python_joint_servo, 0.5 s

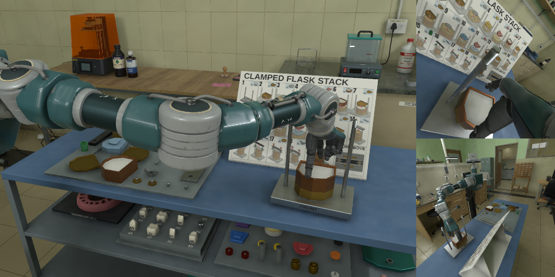R joints 115 101 -116 68 97 -51 -19, 385 -710 960, 0 -1 -100, 96 -30 0, 96, tips 15 -11 123, 24 105 125, 6 105 125, -10 40 66, -22 39 60. Torso joints 708. Base. Camera -450 -696 1397, 86 29 -41, 31 -95 -2
arm.servo_j([2.006, 1.765, -2.033, 1.191, 1.692, -0.886, -0.328])
arm.gripper.move(0.096)
arm.move_thumb(0.015, -0.011, 0.123)
arm.move_index(0.024, 0.105, 0.125)
arm.move_middle(0.006, 0.105, 0.125)
arm.move_ring(-0.010, 0.040, 0.066)
arm.move_little(-0.022, 0.039, 0.060)
torso.move(0.708)
base.move(0.000, 0.000, 0.000)

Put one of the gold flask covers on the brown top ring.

arm.servo_j([2.005, 1.769, -2.019, 1.201, 1.680, -0.898, -0.317])
arm.move_index(0.024, 0.104, 0.124)
arm.move_middle(0.006, 0.106, 0.125)
arm.move_ring(-0.010, 0.041, 0.066)
arm.move_little(-0.021, 0.039, 0.060)
